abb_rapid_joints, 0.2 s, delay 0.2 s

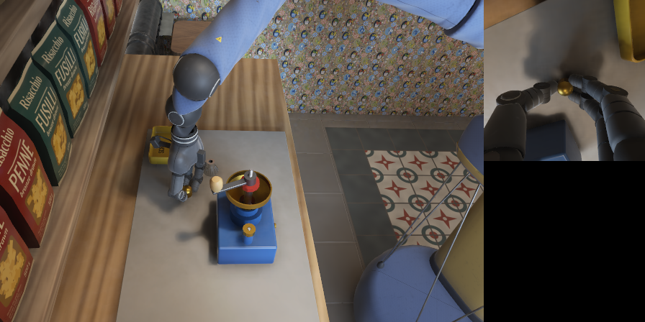R joints 110 33 -127 83 -66 19 -90, 892 -311 34, 1 0 -100, -66 -75 0, 16, tips 0 -22 176, 15 16 177, -15 17 177. Torso joints 593. Camera 1049 344 843, -29 -63 -72, -93 36 7
MoveAbsJ [109.8,33.2,-127.0,83.2,-66.0,18.6,-89.9], vmax, fine, tool0;
g_MoveTo 16.1;
Set_thumb [0.0,-21.8,176.2];
Set_index [15.2,16.5,177.4];
Set_middle [-15.2,17.1,177.4];
Set_torso [592.9];

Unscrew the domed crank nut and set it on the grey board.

MoveAbsJ [111.0,33.4,-126.6,83.3,-67.2,19.3,-89.6], vmax, fine, tool0;
g_MoveTo 23.4;
Set_thumb [0.0,-24.8,176.0];
Set_index [15.2,19.0,177.1];
Set_middle [-15.2,20.4,177.4];
